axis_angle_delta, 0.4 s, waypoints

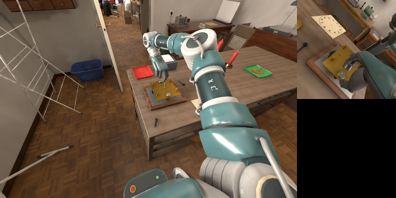R 582 -281 950, -1 -1 -100, -98 -19 1, 32, tips 15 23 124, 24 71 125, 6 70 125, -10 40 66, -21 39 60. Base. Head -20 50. Camera 127 -30 1353, 60 -22 -77, -34 -94 0

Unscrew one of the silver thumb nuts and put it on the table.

position: -0.1 0.1 -2.7; rotation: 0.01 0.01 -1.00 5.5; gripper: 3.2; thumb: 0.0 -0.1 0.1; index: 0.0 0.0 0.0; middle: 0.0 0.0 0.0; ring: 0.0 0.0 0.0; little: 0.0 0.0 0.0
base: 0.0 0.0 0.0
